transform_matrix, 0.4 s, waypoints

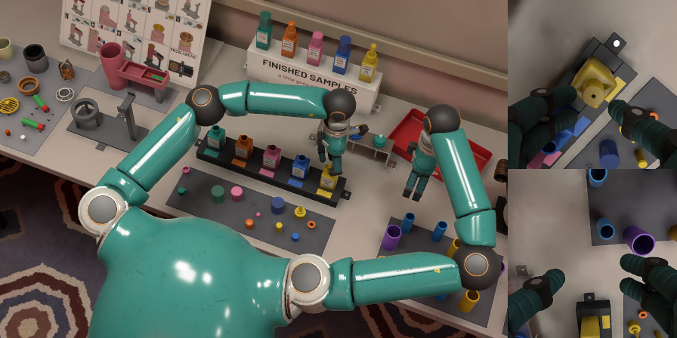R 456 -383 179, -1 1 -100, -100 6 1, 47, tips 0 -33 145, 12 31 147, -12 31 147. L 478 -173 115, 1 -1 -100, -84 -55 0, 26, tips 0 22 145, 12 -21 146, -12 -20 146. Base. Camera -477 -301 1520, 52 18 -84, 35 -94 2
right matrix: -0.062 -0.998 -0.009 0.456 -0.998 0.062 0.007 -0.383 -0.007 0.009 -1.000 0.179; gripper: 0.047; thumb: 0.000 -0.033 0.145; index: 0.012 0.031 0.147; middle: -0.012 0.031 0.147
left matrix: 0.548 -0.836 0.009 0.478 -0.836 -0.548 -0.014 -0.173 0.016 0.001 -1.000 0.115; gripper: 0.026; thumb: 0.000 0.022 0.145; index: 0.012 -0.021 0.146; middle: -0.012 -0.020 0.146
base: 0.000 0.000 0.000

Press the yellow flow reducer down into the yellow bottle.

right matrix: -0.062 -0.998 -0.009 0.456 -0.998 0.062 0.007 -0.383 -0.007 0.010 -1.000 0.180; gripper: 0.048; index: 0.012 0.032 0.147; middle: -0.012 0.032 0.147
left matrix: 0.548 -0.835 -0.046 0.499 -0.836 -0.547 -0.039 -0.165 0.007 0.060 -0.998 0.117; gripper: 0.027; thumb: 0.000 0.023 0.145; index: 0.012 -0.022 0.146; middle: -0.012 -0.021 0.146
